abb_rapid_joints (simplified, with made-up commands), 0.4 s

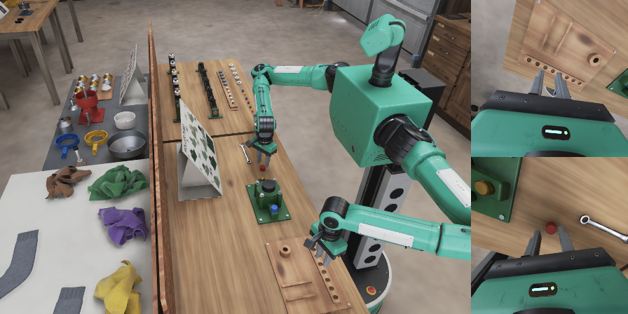R joints 69 50 -93 128 67 -83 46, 412 -188 51, 1 0 -100, 56 -83 0, 36. L joints 112 88 -120 127 -94 83 -125, 402 431 157, 0 0 -100, 27 -96 0, 24. Torso joints 691. Base. Camera 818 1016 1083, -17 -76 -62, -98 22 1
T_ROB_R: MoveAbsJ [69.0,50.4,-93.5,127.9,66.8,-82.8,45.6], v10, fine, tool0;
T_ROB_R: g_MoveTo 36.5;
T_ROB_L: MoveAbsJ [111.8,87.8,-120.2,127.2,-94.3,82.8,-124.9], v10, fine, tool0;
T_ROB_L: g_MoveTo 24.0;
Set_torso [691.5];
Set_base [0.0,0.0,0.0];

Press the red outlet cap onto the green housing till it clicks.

T_ROB_R: MoveAbsJ [68.4,51.5,-93.8,127.9,65.9,-82.0,44.8], v30, fine, tool0;
